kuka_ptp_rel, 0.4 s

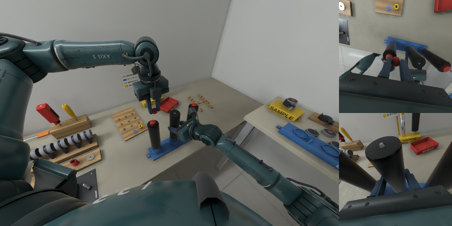R joints 39 21 -63 103 34 -43 12, 474 93 161, 46 73 -51, 84 -54 0, 49. L joints 106 45 -97 111 -77 90 -69, 419 168 303, 0 0 -100, 71 -70 0, 23. Torso joints 378. Base. Head 15 43. Camera 109 22 601, 70 19 -69, 26 -97 0

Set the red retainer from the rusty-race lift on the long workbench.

R: PTP_REL {A1 0.56, A2 -0.03, A3 0.29, A4 0.69, A5 0.33, A6 -1.00, A7 0.34}
R: GRIP(38.7)
L: PTP_REL {A1 0.37, A2 8.03, A3 0.19, A4 6.83, A5 -0.50, A6 0.99, A7 -0.98}
L: GRIP(0.0)
